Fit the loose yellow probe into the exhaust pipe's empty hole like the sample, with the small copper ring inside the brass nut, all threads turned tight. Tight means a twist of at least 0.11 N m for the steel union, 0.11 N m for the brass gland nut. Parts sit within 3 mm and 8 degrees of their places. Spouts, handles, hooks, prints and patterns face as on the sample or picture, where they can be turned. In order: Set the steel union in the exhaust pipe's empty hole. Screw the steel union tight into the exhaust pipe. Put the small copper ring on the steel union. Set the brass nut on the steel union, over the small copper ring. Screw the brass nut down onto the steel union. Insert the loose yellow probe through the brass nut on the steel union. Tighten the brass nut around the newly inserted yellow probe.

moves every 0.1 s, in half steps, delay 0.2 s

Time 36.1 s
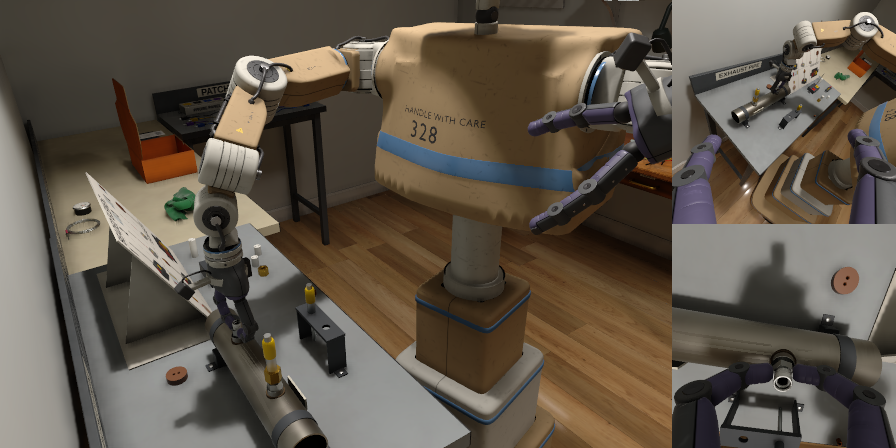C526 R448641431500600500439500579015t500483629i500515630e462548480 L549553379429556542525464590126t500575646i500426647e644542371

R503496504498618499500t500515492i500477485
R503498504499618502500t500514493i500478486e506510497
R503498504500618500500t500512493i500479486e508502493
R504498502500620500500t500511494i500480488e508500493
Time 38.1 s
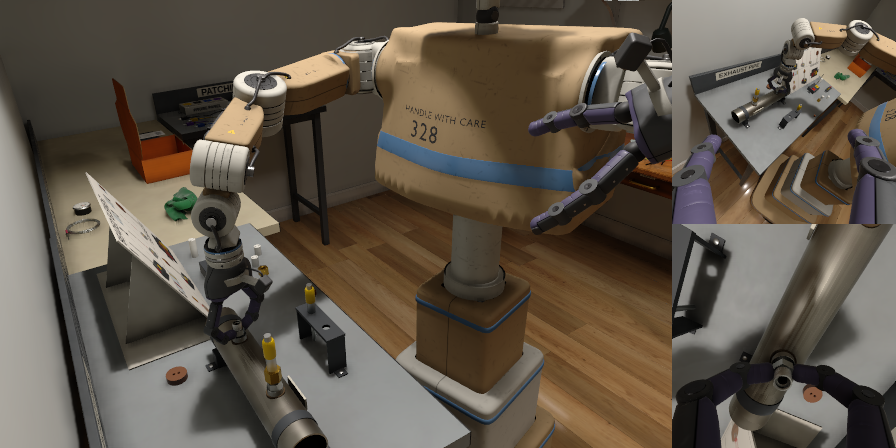C526 R448641431500600500435500424014t500484630i500514630e462553479 L550553379429556542525464590126t500575646i500426647e644542371

hold
hold
R503498504498498499500t500507497i500489494
R503498504498492499500t500502499i500496498
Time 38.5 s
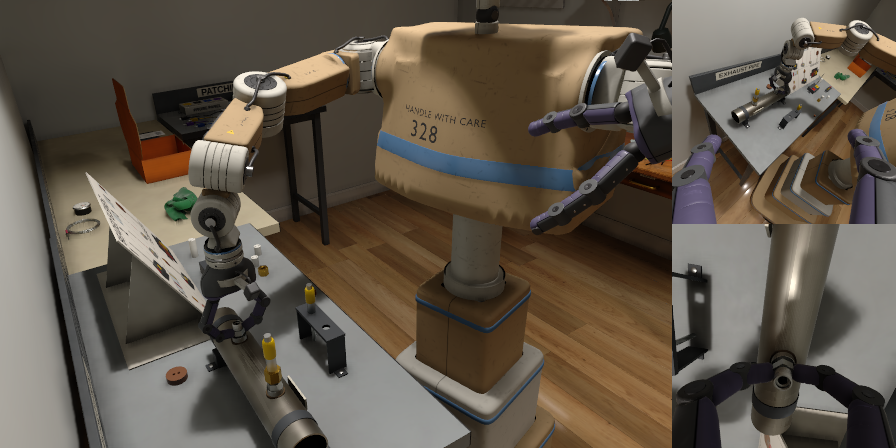C526 R448641431500600500420500440014t500484630i500514630e463553479 L550553379429556543525464590126t500575646i500426647e644542371

R502498505500476500500t500499500i500501500
R502498505500458500500t500497500i500503500
R502498505500428500500t500495500i500505500
R500498504500404500500t500494501i500507500
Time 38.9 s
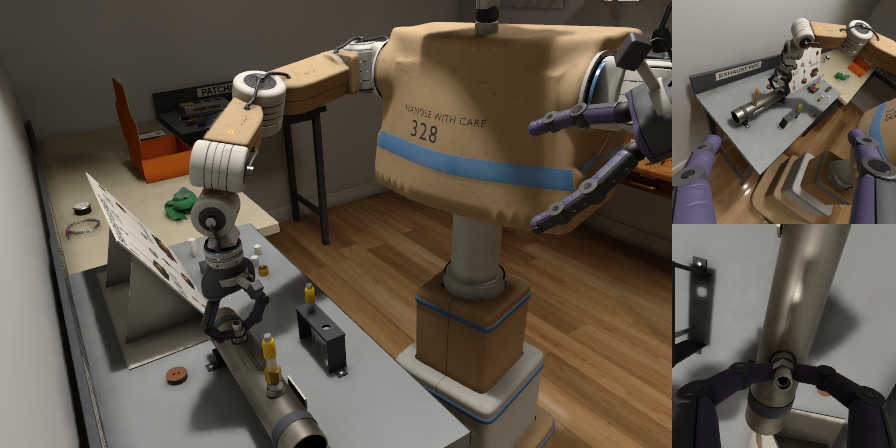C526 R448641430500600500428500430016t500483630i500515631e462553480 L550553379429556542525464590126t500575646i500426647e644542371

R502496505500390500500t500497500i500505500
R502496505500388500500
R501498507500390500500t500501500
R500498504500390500500
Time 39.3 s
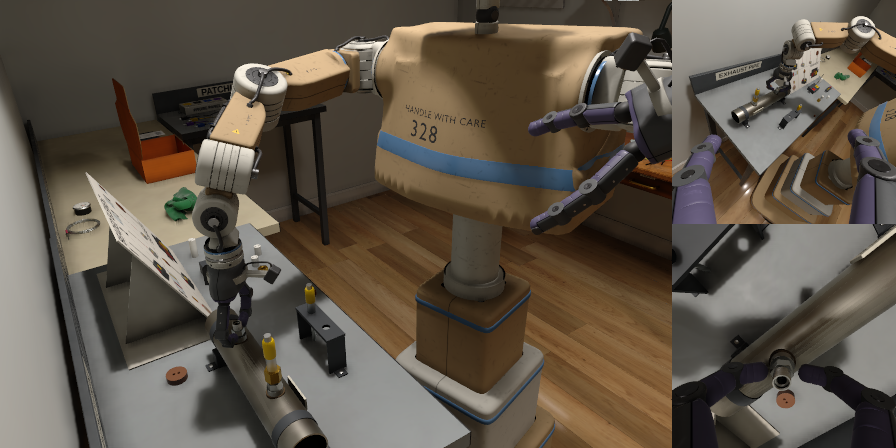C526 R448641430500600500491500400027t500477630i500521631e462551479 L550553379429556542525464590126t500575646i500426647e644542371

R500498504500390500500
R500496504500390500500e505496496
R502496505500390500500
R502496505500390500500e504506497
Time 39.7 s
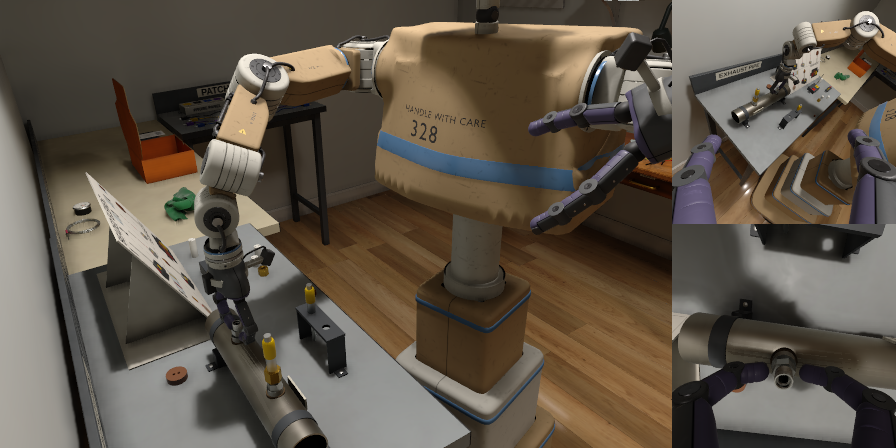C526 R448641431500600500567500426027t500478630i500522631e463547479 L550553379429556542525464590126t500575646i500426647e644542371

R503496504500388500500
R502500505500388500500e503504495
R500498504500390500500e506508497
R500498504500388500500e503506495
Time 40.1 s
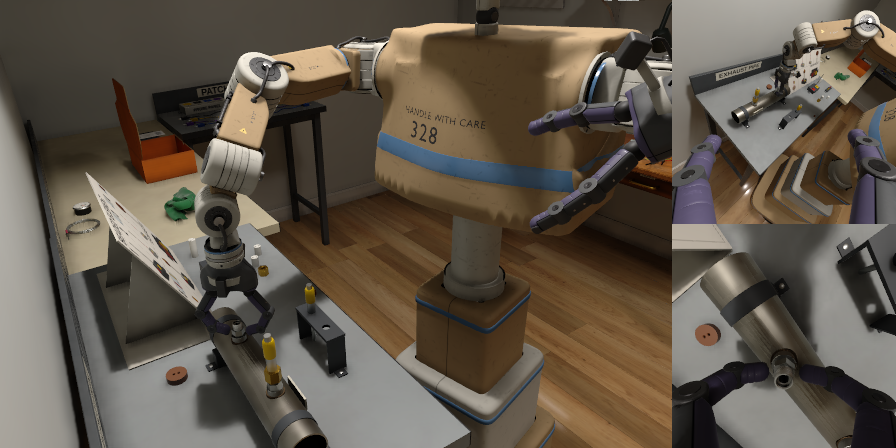C526 R448641431500600500600500498027t500478630i500522631e462546480 L550553379429556542525464590126t500575646i500426647e644542371

R500498504500386500500e506506497
R500496504500388500500
R503498504500390500500e506506497
R503496504500390500500
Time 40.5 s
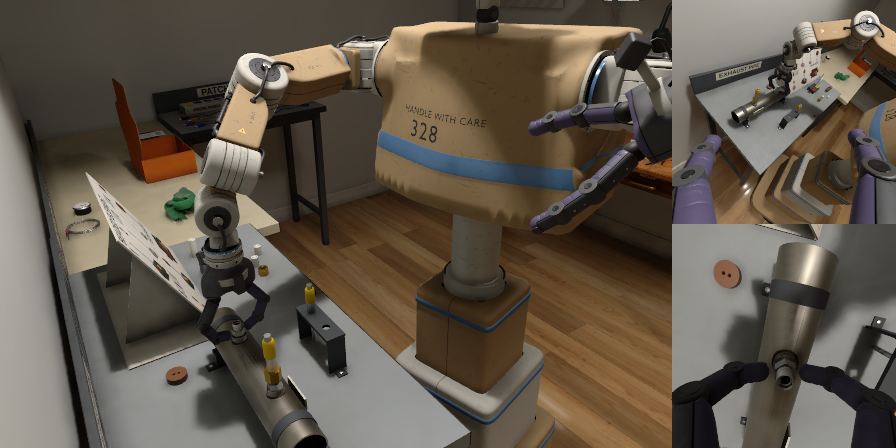C526 R448641431500600500569500572027t500478630i500522631e462547480 L550553379429556542525464590126t500575646i500426647e644541371

R502498505500390500500e504506497
R500496504500390500500
R502498505500390500500e504508497
R501496503500390500500
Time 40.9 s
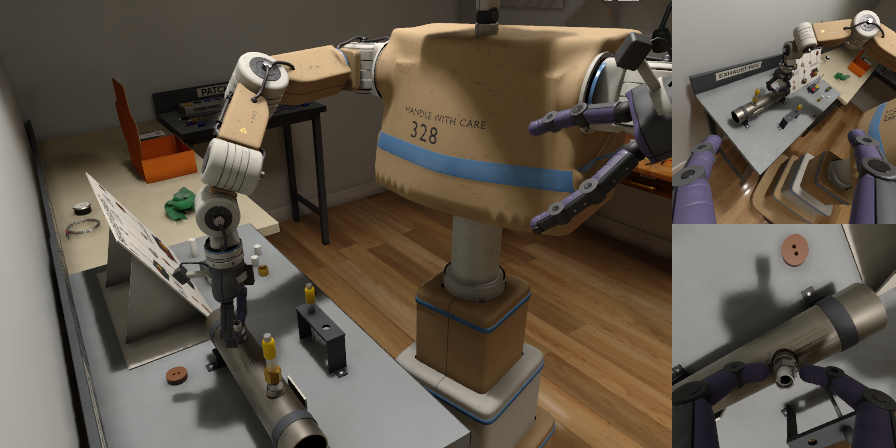C526 R449641431500600500494500600027t500478630i500522631e462546480 L550553379429556542525464590126t500575646i500426647e644542371

R500498504500388500500e505504496
R500498504500388500500e505506496
R502500505500390500500
R502498505500398500500
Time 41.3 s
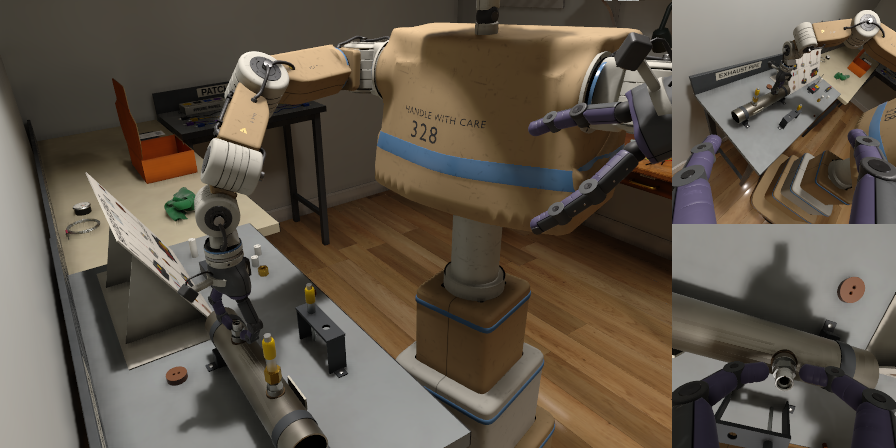C526 R448641431500600500422500563027t500478630i500522631e462546479 L550553379429556543525464590126t500575646i500426647e644542371

R502496505500434500500
R501496503500476500500
hold
hold
